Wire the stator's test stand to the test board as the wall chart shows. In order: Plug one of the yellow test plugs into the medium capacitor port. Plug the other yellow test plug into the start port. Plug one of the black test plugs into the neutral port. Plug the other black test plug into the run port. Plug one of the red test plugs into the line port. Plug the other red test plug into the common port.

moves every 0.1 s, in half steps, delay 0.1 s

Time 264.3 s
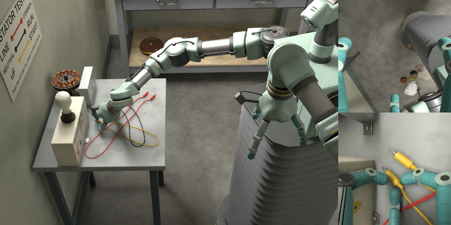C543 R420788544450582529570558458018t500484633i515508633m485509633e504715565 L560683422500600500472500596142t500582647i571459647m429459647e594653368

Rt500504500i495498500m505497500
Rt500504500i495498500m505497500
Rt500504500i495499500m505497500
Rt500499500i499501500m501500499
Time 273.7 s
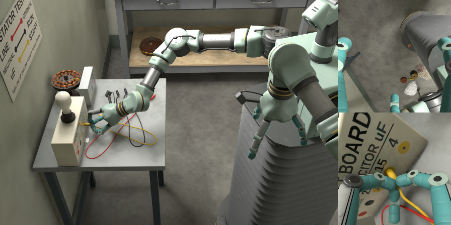C543 R413778531414551501551586499003t500494629i511506631m491505631e505709572 L560683422500600500472500596142t500582647i571459647m429459647e594653368

R472494507m506496498
R474496509
R482496507
R492496506
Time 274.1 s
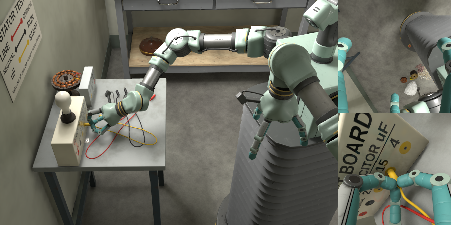C543 R413778531414551501551586499004t500494629i511506631m491506631e505709572 L560683422500600500472500596142t500582647i571459647m429459647e594653368

R500494504
R504494504
R508494502
R510494502t500500501i492497497m507496497
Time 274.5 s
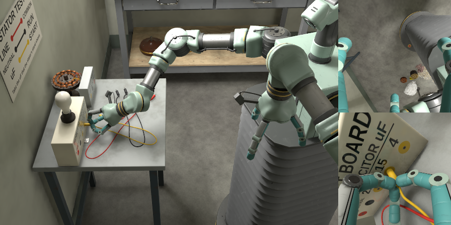C543 R414778531414551501551586499003t500493630i510505632m491505632e505709573 L559683422501600500472500596142t500582647i571459647m429459647e593653368

R510494502t500501500i492497496m507496496
Rt500502499i491496495m508496495
Rt500503499i491496494m509496494
hold
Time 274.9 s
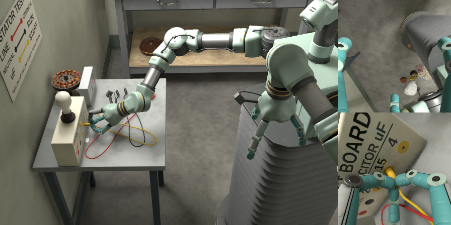C543 R414778531413550501550587499002t500494631i510504633m491503634e505709574 L559683422501600500472500596142t500582647i571459647m429459647e594653368

Rt500503498m510496493
R504496500i490496493
R502496500t500501499i493498495m508497495
Rt500494500i500502497m500502497
Rt500488502i506505499m494505499
Rt500488502i508506499m492506499
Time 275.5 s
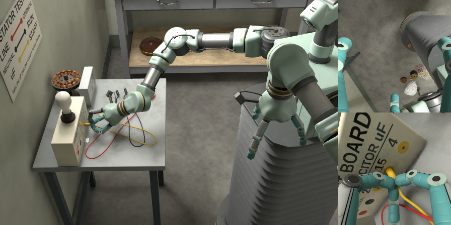C543 R414778531413550501550587499008t500488631i511505632m489505632e505709574 L560683422501600500472500596142t500582647i571459647m429459647e594653368

Ri507505501m492506500
Rm495503500
Rm498501501
hold
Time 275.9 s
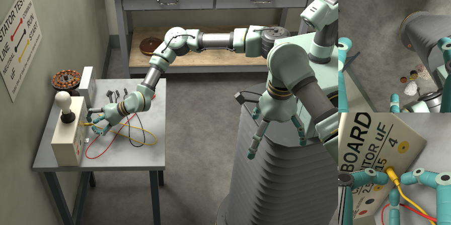C543 R414778531413550501550587499024t500480633i517510633m482510633e505709574 L559683422501600500472500596142t500582647i571459647m429459647e594653368

Rm501500500
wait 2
R508490502500500498500
R516482502500500492500
R528464501499500482500
R538444501499500470500
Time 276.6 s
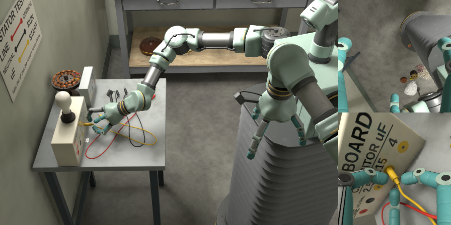C543 R416776531415553501553585499024t500480633i517510633m483510633e505706575 L559683422501600500472500596142t500582647i571459647m429459647e594653368

R542440507499508468500
R543446519497518470500
R549462537495530472500
R558476554493542472500
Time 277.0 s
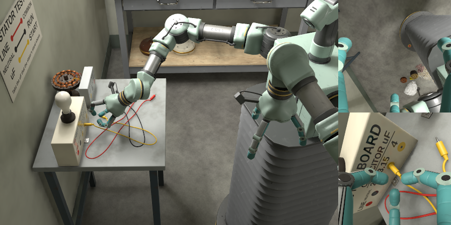C543 R423768534425566506566575493024t500480633i517510633m483510633e506695578 L560683422501600500472500596142t500582647i571459647m429459647e594653368

R560498568493550470500
R554520574491554468500e504502512
R538538565493548470500e498524498
R515548548493540476500e494532484
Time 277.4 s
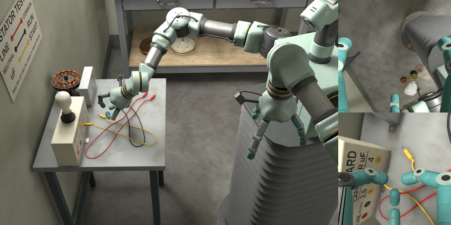C543 R431770545441578521572563472024t500480633i517510633m483510633e507693581 L560683422501600500472500596142t500582647i571459647m429459647e594653368

R503540528498526484500
hold
hold
hold
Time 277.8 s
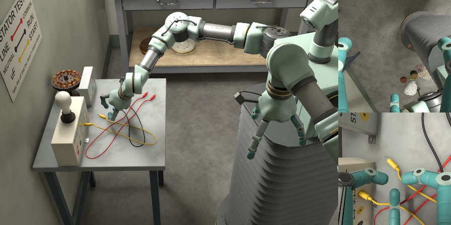C543 R431776548449582526573558463024t500480633i517510633m483510633e506695579 L559683422501600500472500596142t500582647i571459647m429459647e594653368

hold
hold
hold
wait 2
R500498500
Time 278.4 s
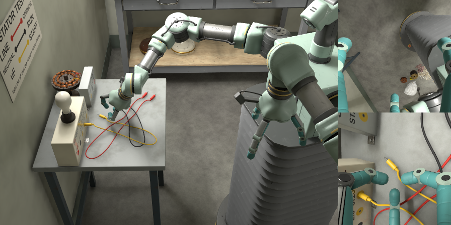C543 R431776548449582527573558463024t500480633i517510633m483510633e506696578 L559683422501600500472500596142t500582647i571459647m429459647e594653368

hold
hold
hold
R494506504
R482518509500498500500
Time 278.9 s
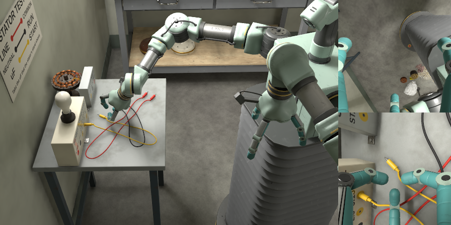C543 R431776549449582527573558463024t500480633i517510633m483510633e506696578 L559683422501600500472500596142t500582647i571459647m429459647e594653368

R470532513
R462542515500496500500
R464544515
R472538513
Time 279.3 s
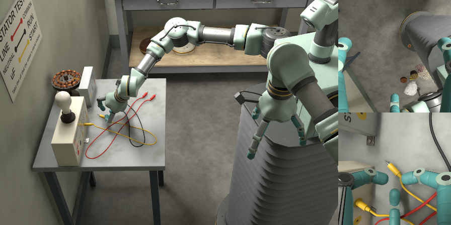C543 R426782551449582526574557464024t500480633i517510633m483510633e505701575 L559683422501600500472500596142t500582647i571459647m429459647e594653368

R484530508498498502500
R494526504
R500516502
R502510502t500504500i496498500m503498500
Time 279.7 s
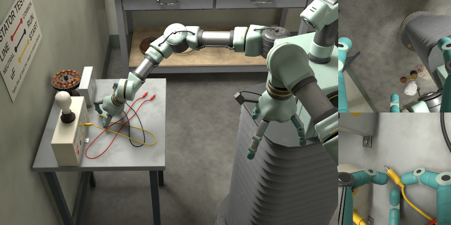C543 R423787552448582525574557464024t500480633i517510633m483510633e505705573 L560683422501600500472500596142t500582647i571459647m429459647e594653368

R502504500t500505500m504497500
R502502500t500505500i496498500m504498500
R502502500t500504500i496498500m504498500
Rt500504500i496498500m504498500
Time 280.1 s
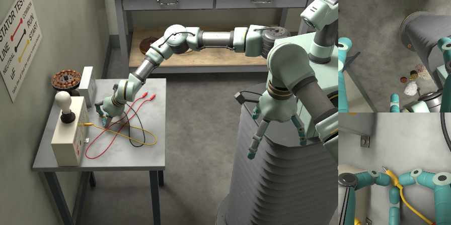C543 R423788552448582525573558464014t500486633i514507632m487507633e505706573 L560683422500600500472500596142t500582647i571459647m429459647e594653368

Rt500504500i496498500m504498500
Rt500500499i500501500m504498500
Rt500501499i498499499m502499499
Rt500502498i495498496m504498496
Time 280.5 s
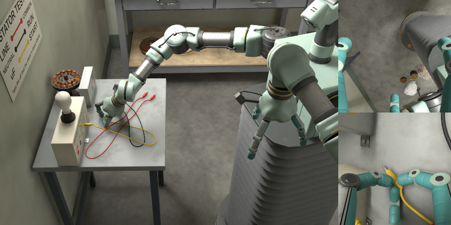C543 R423788551448582525573558464009t500488632i512506633m490506633e505706573 L560683422501600500472500596142t500582647i571459647m429459647e594653368

R502494502t500503498i494498497m504498496
R502486502t500503499i494498497
R502476502
R502464500500500500500t500502500i495498497m505498497
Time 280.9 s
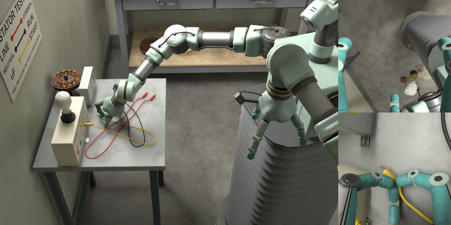C543 R423787552448582525574557464006t500491631i511505632m490505632e505705573 L559683422501600500472500596142t500582647i571459647m429459647e594653368

R504456500
R504454500
R504466500
hold
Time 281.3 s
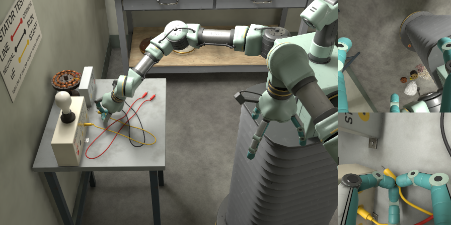C543 R423781552448582525573557464005t500491631i511505632m490504632e505701575 L560683422501600500472500596142t500582647i571459647m429459647e594653368

hold
hold
hold
R506474514502492504500
R513452532502482508500
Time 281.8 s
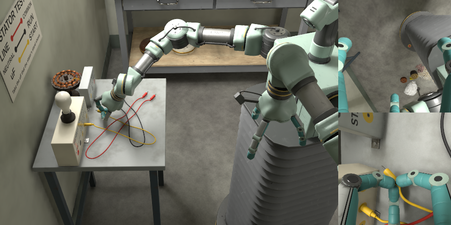C543 R423780552448582525574557464005t500491631i511505632m490504632e505701576 L559683422501600500472500596142t500582647i571459647m429459647e594653368

R526440567502470512500e539462603
R537446597502462514500
R536470621504456516500
R524494627505452518500t500501500i494497497m506498497
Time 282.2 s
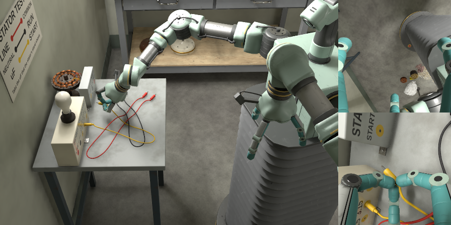C543 R426773559441579519574562474005t500491631i511505632m490504632e510696589 L559683422501600500472500596142t500582647i571459647m429459647e594653368

R497514604505456518500
R476522571504464514500
R473516535502476510500t500502499
Ri493497496m507498496
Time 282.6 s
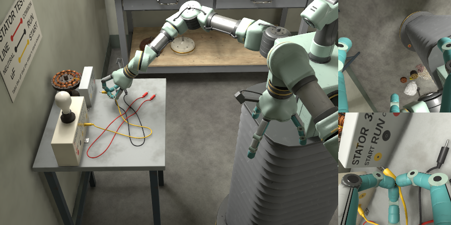C543 R426774576432573506573568493004t500492631i510505633m490504633e521698605 L560683422500600500472500596142t500582647i571459647m429459647e594653368

hold
Ri493497495m507497495
Rt500502500m508498495
R504498500m508498495
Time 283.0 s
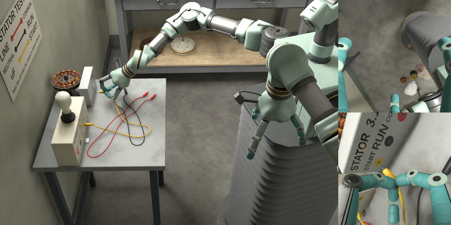C543 R424775578430571502571570498003t500493630i510504633m490503633e521699605 L559683422501600500472500596142t500582647i571459647m429459647e594653368

R502500500
R494504498500498496500i492497495
R484506494500498492500
R476506495500496490500
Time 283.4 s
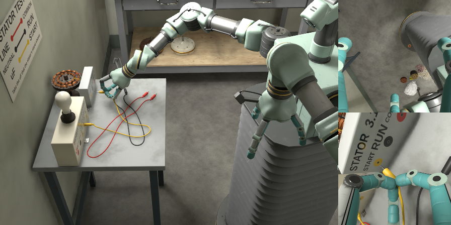C543 R423776578431572502572569498002t500494630i510504633m490503633e520699604 L559683422501600500472500596142t500582647i571459647m429459647e594653368

R474506493500496488500
R478506493
R484504492m509497495e481514473
R488506492
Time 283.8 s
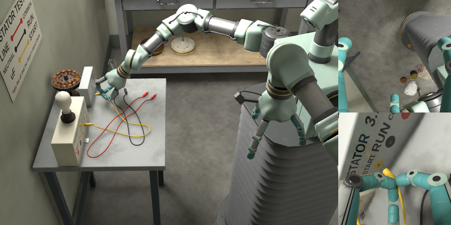C543 R420777577435576500576565499002t500494630i510504633m490503633e516699599 L559683422501600500472500596142t500582647i571459647m429459647e594653368

R490506492t500502499i491497494
R492504494m509497494
R492500498500500502500
R494496500500500512500m510497494
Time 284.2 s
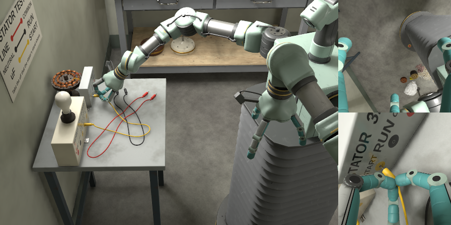C543 R417779576435576500576565499002t500494630i510504633m490503633e515701597 L560683422501600500472500596142t500582647i571459647m429459647e594653368

R496496502501502522500
R496494502501502532500
R494494500501502534500t500502499
R494492500501500528500
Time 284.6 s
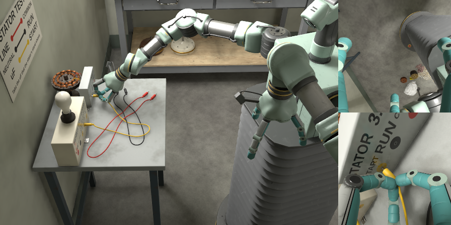C543 R417779576429571501571571499002t500495630i510504633m490504633e516703599 L560683422500600500472500596142t500582647i571459647m429459647e594653368

hold
hold
hold
hold
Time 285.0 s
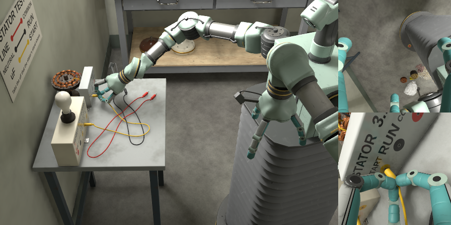C543 R416778576422562501562578499002t500495630i510505633m491504633e519708601 L559683422501600500472500596142t500582647i571459647m429459647e594653368

hold
hold
R502496500500500500500
hold
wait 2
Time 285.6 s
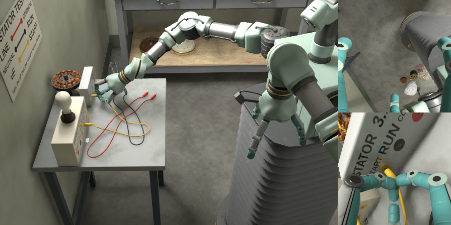C543 R416779576422562501562578500002t500495630i510504633m491504633e519708601 L559683422501600500472500596142t500582647i571459647m429459647e594653368

hold
R494494500501500518500
R486492500499502530500
R480492501499502532500
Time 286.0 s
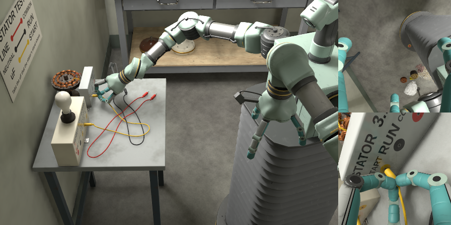C543 R416778576421561501561579499002t500495630i510505633m491504633e519708602 L559683422501600500472500596142t500582647i571459647m429459647e594653368

R472492501
R472492501i490495494
R500500500500500500500t500501500i491495495m508495496
Rt500499501i493496497m507496497
